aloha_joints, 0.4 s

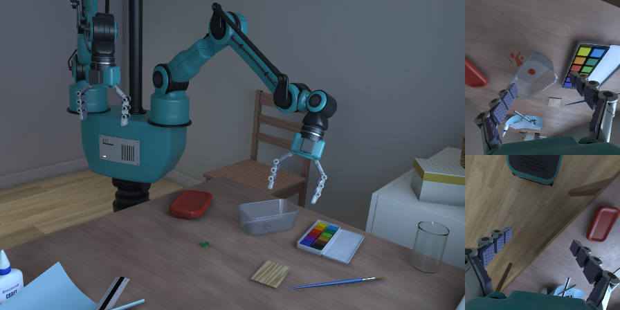R joints -39 27 114 -1 89 37, 474 173 220, 2 -1 -100, -3 100 -1, 116. L joints 61 55 121 24 88 -58, 448 727 91, 37 -16 -92, -3 98 -18, 106. Torso joints 98. Camera 1529 848 543, -92 -25 -31, -28 96 7
[1.069, 0.960, 2.117, 0.410, 1.527, -1.019, 0.91, -0.675, 0.474, 1.986, -0.017, 1.560, 0.644, 1.00, 0.098]

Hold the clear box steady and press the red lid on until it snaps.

[1.197, 1.222, 1.957, 0.630, 1.787, -1.750, 0.91, -0.830, 0.725, 2.019, -0.023, 1.544, 0.782, 1.00, 0.098]
